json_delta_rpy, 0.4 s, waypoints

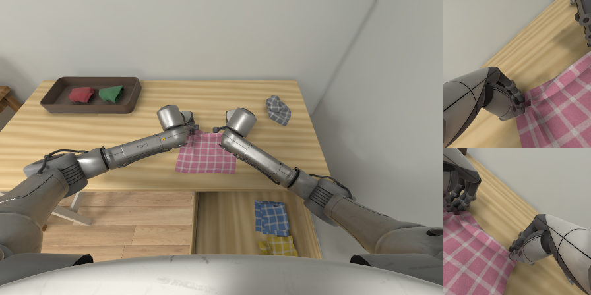R 654 -37 870, 8 1 -100, 99 9 8, 0, tips 17 41 135, 25 53 135, 6 53 136, -11 52 132. L 677 149 836, 0 0 -100, -99 12 0, 4, tips 17 -38 134, 25 -60 135, 7 -57 136, -11 -56 132. Base. Head 0 56. Camera 126 1 1519, 56 0 -83, 0 -100 0

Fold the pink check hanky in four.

{"right": {"position": {"x": 0.3, "y": 0.1, "z": -0.2}, "thumb": {"thumb_x": 1.9, "thumb_y": 18.3, "thumb_z": -6.2}, "index": {"index_x": -2.2, "index_y": -7.9, "index_z": -3.1}, "middle": {"middle_x": -0.5, "middle_y": -5.6, "middle_z": -3.0}, "ring": {"ring_x": 0.0, "ring_y": 0.8, "ring_z": 0.0}}, "left": {"position": {"x": -2.2, "y": -0.7, "z": -3.9}, "grip": 0.00, "thumb": {"thumb_x": 1.1, "thumb_y": -7.0, "thumb_z": 0.1}, "index": {"index_x": 0.1, "index_y": 8.1, "index_z": 0.1}, "middle": {"middle_x": 0.0, "middle_y": 6.0, "middle_z": 0.0}, "ring": {"ring_x": 0.0, "ring_y": 5.0, "ring_z": 0.0}}, "base": {"forward": 0.0, "left": -0.1, "turn_left": 0.0}}
